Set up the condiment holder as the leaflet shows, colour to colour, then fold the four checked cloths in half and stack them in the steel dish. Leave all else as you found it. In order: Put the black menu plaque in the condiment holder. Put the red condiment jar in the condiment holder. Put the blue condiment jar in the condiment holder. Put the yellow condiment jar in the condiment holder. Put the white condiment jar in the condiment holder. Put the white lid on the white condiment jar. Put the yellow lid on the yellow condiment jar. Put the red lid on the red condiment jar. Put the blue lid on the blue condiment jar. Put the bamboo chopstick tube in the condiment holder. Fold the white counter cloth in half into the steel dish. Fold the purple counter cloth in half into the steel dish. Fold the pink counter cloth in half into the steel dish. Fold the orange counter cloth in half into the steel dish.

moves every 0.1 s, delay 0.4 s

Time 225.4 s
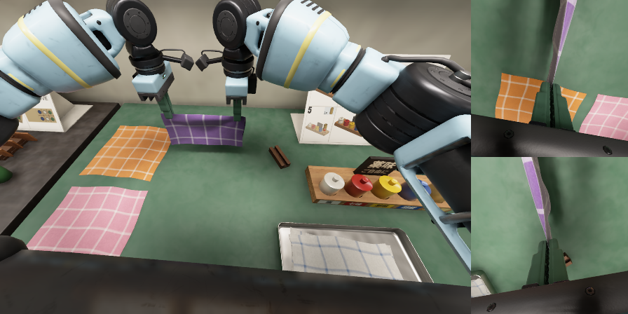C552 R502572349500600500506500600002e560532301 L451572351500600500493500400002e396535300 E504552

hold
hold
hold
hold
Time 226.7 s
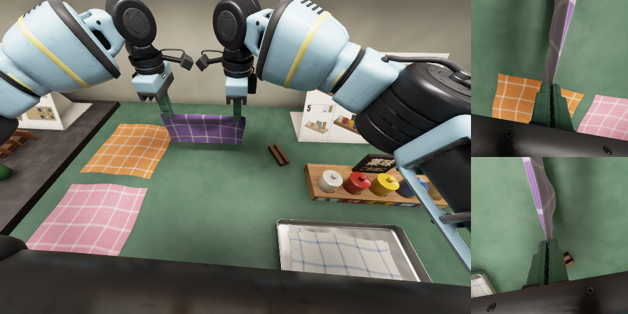C552 R502572348500600500506500600002e560532301 L451572351500600499494500400002e396535300 E504552

R500499499 B441475499
B442476499
B446478499
B452480499
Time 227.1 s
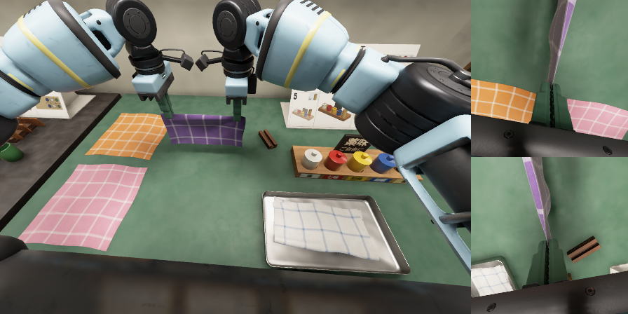C552 R502572349500600500506500600002e559532304 L451572351500600500493500400002e395535303 E504552

B460483500
B470487500
B482492500
hold
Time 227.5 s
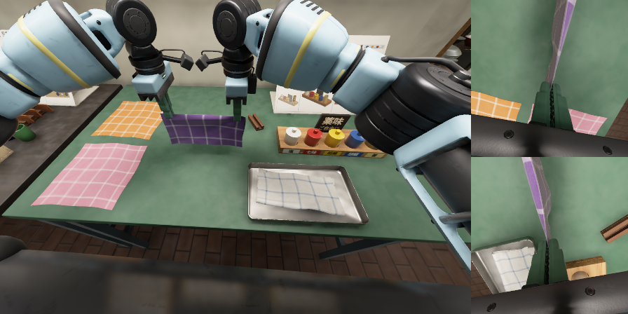C552 R502572349500600500506500600002e559532304 L451572351500600500494500400002e395535303 E504552

hold
hold
hold
hold
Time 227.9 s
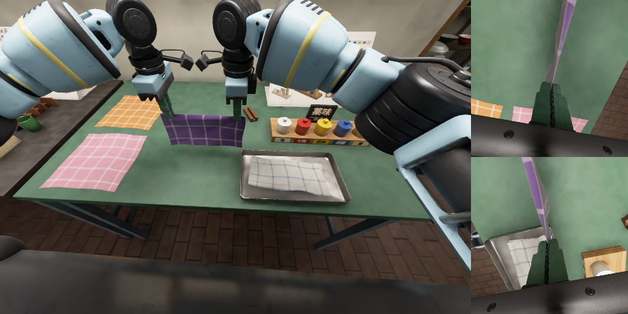C552 R502572349500600501506499600002e560532302 L451571351500600501494501400002e396535301 E504552

hold
hold
hold
hold
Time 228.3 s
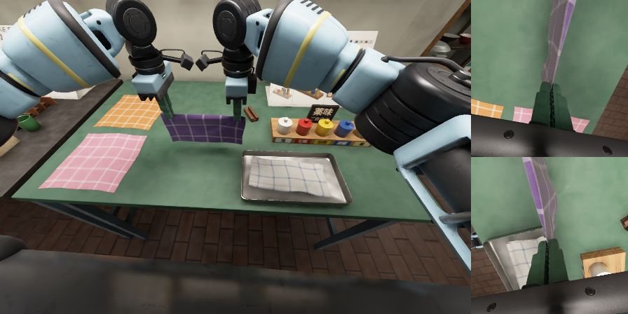C552 R502572349500600500506500600002e560532301 L451572351500600500494500400002e396535300 E504552

hold
hold
hold
hold
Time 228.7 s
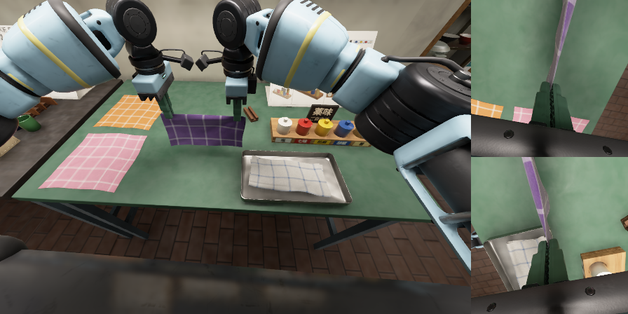C552 R502572349500600500506500600002e560532301 L451572351500600500493500400002e396535300 E504552

hold
hold
hold
hold
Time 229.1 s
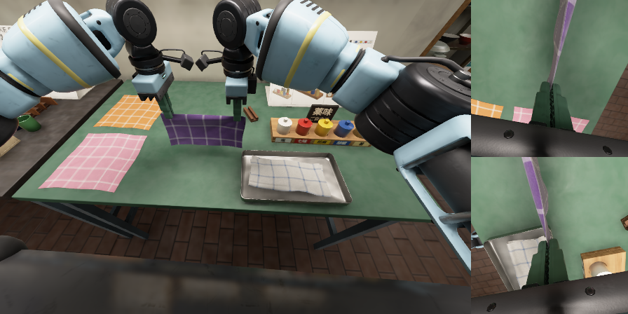C552 R502572349500600500506500600002e560532301 L451572351500600500493500400002e396535300 E504552

R507500499 L507500499
R516500498 L516500498
R526500497 L526500497
R533501496 L532501496
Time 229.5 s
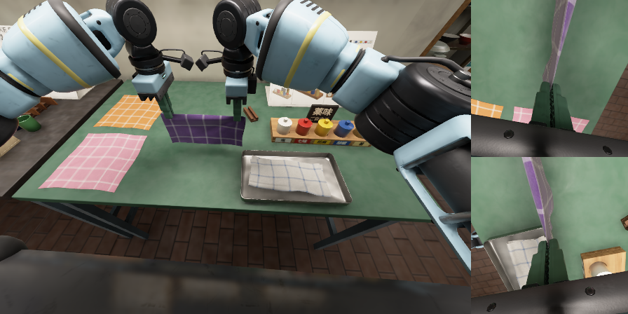C552 R502572349500600500506500600002e560532301 L451572351500600500493500400002e396535300 E504552

R536501496 L535501495
R535500496 L535501495
R535500495e533500493 L534500496
R535501495 L534500496e524496507
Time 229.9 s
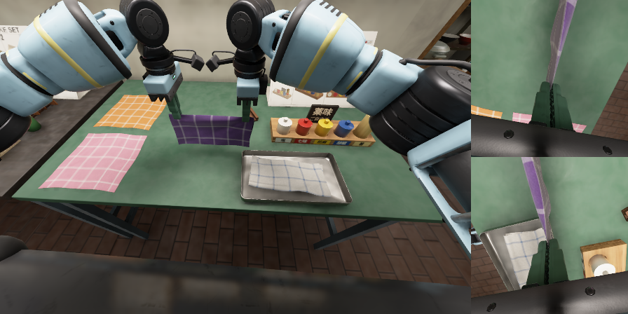C552 R510572348500600500506500600002e567533301 L459572350500600500494500400002e400535302 E504552

R535501496 L535500495e526495507
R535500496 L535501495e526497506
R535501495 L535502496
R535500495 L535500496
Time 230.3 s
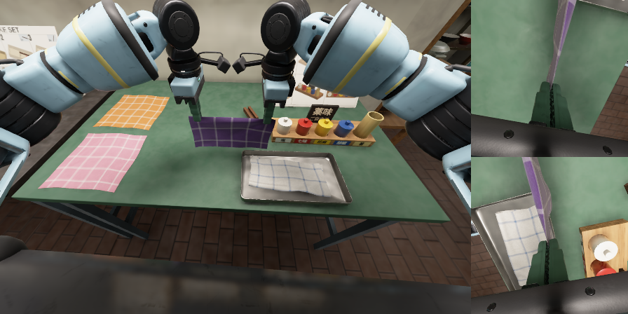C552 R525572345500600500506500600002e582534298 L474572348500600500494500400002e410535306 E504552

R536501496 L534500495
R536501496 L534500495
R535500496499500499500 L534501496
R535500495 L535501496
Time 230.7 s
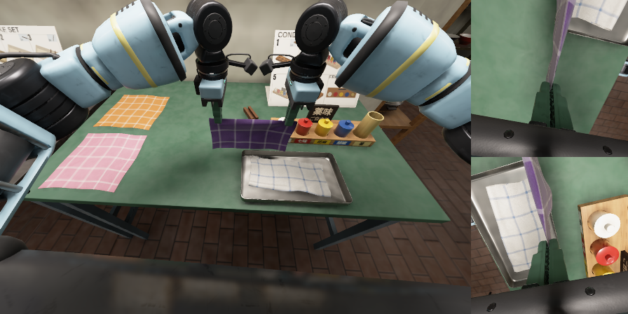C552 R539572344500600500506500600002e595535294 L488572346500600500494500400002e422534309 E504552

R535501495e523499484 L535501496500499500500
R534501496 L533500496
R528500497 L527500496
R520501497 L519501497
